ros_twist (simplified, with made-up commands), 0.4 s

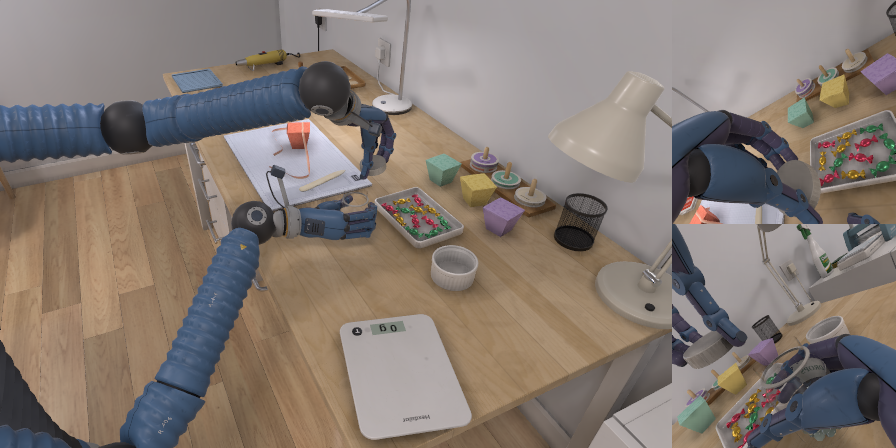R 962 22 83, 86 47 -21, 48 -88 0, 41, tips 14 14 147, 23 74 139, 6 67 141, -11 78 138. L 993 17 177, 14 3 -99, -87 -47 -14, 51, tips 14 -9 145, 23 -74 142, 6 -77 143, -11 -69 137. Camera 556 -746 680, 34 73 -60, 91 -42 0

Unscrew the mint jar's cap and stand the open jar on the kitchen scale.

right_twist: {linear: {x: -0.051, y: -0.223, z: 0.005}, angular: {x: 0.00, y: -0.01, z: -0.12}}
right_gripper: {position: 0.022}
right_thumb: {thumb_x: -0.004, thumb_y: 0.001, thumb_z: 0.001}
right_index: {index_x: 0.000, index_y: 0.000, index_z: 0.000}
right_middle: {middle_x: 0.000, middle_y: 0.000, middle_z: 0.000}
right_ring: {ring_x: 0.000, ring_y: -0.001, ring_z: -0.003}
left_twist: {linear: {x: 0.057, y: -0.149, z: -0.011}, angular: {x: 0.07, y: -0.25, z: -0.39}}
left_gripper: {position: 0.036}
left_thumb: {thumb_x: 0.000, thumb_y: 0.000, thumb_z: 0.000}
left_index: {index_x: 0.000, index_y: 0.000, index_z: 0.000}
left_middle: {middle_x: 0.000, middle_y: 0.000, middle_z: 0.000}
left_ring: {ring_x: 0.000, ring_y: 0.000, ring_z: 0.000}
